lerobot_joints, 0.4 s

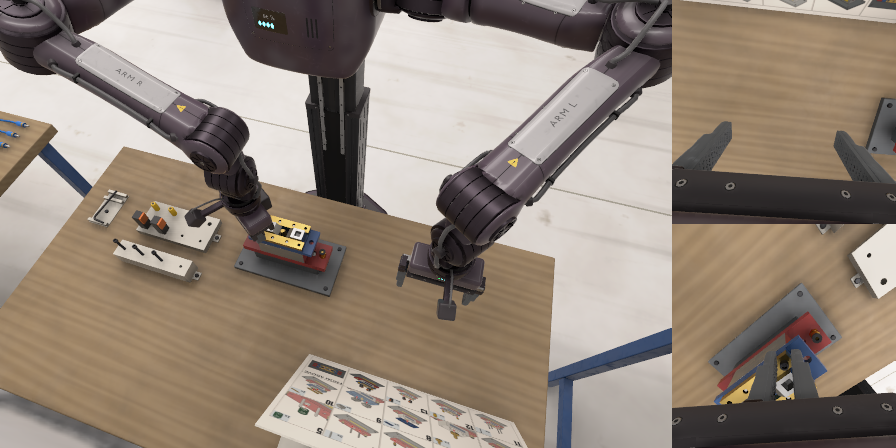R joints 95 12 -112 101 -69 1 32, 403 -7 149, 0 -1 -100, -56 -83 1, 15. L joints 111 69 -129 108 -70 2 -53, 423 361 172, 0 0 -100, 1 -100 0, 110. Torso joints 870. Base. Camera 709 287 857, -46 -18 -87, -31 95 -3
{"right_j1.pos": 94.6, "right_j2.pos": 12.4, "right_j3.pos": -111.6, "right_j4.pos": 100.8, "right_j5.pos": -69.2, "right_j6.pos": 0.6, "right_j7.pos": 31.8, "right_grip.pos": 13, "left_j1.pos": 111.5, "left_j2.pos": 69.0, "left_j3.pos": -128.5, "left_j4.pos": 107.9, "left_j5.pos": -70.2, "left_j6.pos": 1.5, "left_j7.pos": -53.1, "left_grip.pos": 100, "t1.pos": 869.9, "forward.pos": 0.0, "left.pos": 0.0, "turn_left.pos": 0.0}

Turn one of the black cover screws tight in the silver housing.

{"right_j1.pos": 99.8, "right_j2.pos": 9.2, "right_j3.pos": -117.9, "right_j4.pos": 101.4, "right_j5.pos": -62.5, "right_j6.pos": 3.9, "right_j7.pos": -13.3, "right_grip.pos": 0, "left_j1.pos": 111.1, "left_j2.pos": 68.9, "left_j3.pos": -128.7, "left_j4.pos": 107.7, "left_j5.pos": -69.7, "left_j6.pos": 1.3, "left_j7.pos": -53.1, "left_grip.pos": 100, "t1.pos": 872.9, "forward.pos": 0.1, "left.pos": -0.1, "turn_left.pos": 0.0}
